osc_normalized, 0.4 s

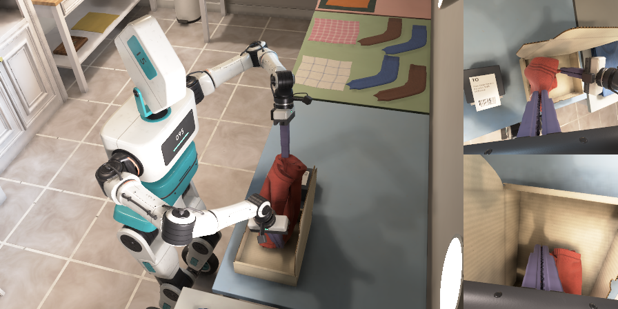R 520 -40 74, 20 22 -96, -97 -12 -23, 2. L 456 175 299, 19 -39 -90, 10 -90 41, 5. Base. Camera 868 -948 1452, -35 63 -69, 90 43 -7

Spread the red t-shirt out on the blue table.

[-0.046, -0.014, 0.236, -0.017, -0.041, 0.005, 1.00, -0.024, -0.008, 0.141, 0.033, -0.041, 0.013, 1.00, 0.000, 0.000, 0.000]
